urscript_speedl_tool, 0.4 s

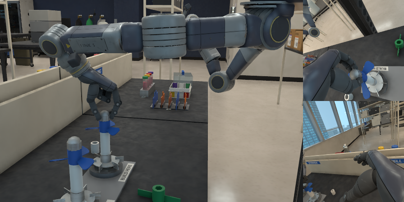R 6 73 1247, -34 52 -78, -94 -27 22, 96, tips 15 -12 123, 21 106 124, 4 106 125, -13 107 122, -28 104 102. L -131 256 802, 0 100 1, -93 0 -38, 21, tips 22 -30 124, 23 -66 125, 5 -65 124, -10 -43 55, -22 -42 50. Base. Camera 438, 0 26 97, 100 -1 0

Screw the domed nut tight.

speedl(in_tool([0.000, 0.000, 0.000, 0.00, 0.00, 0.00]), a=5) # right
rq_move(0) # right
set_thumb([0.000, 0.000, 0.000]) # right
set_index([0.000, 0.000, 0.000]) # right
set_middle([0.000, 0.000, 0.000]) # right
set_ring([0.000, 0.000, 0.000]) # right
set_little([0.000, 0.000, 0.000]) # right
speedl(in_tool([0.001, 0.001, -0.001, 0.00, 0.00, 0.00]), a=5) # left
rq_move(189) # left
set_thumb([0.031, 0.080, 0.031]) # left
set_index([0.001, -0.043, 0.013]) # left
set_middle([0.001, -0.040, 0.014]) # left
set_ring([0.000, 0.000, 0.000]) # left
set_little([0.000, 0.000, 0.000]) # left
set_base([0.000, 0.000, 0.000])
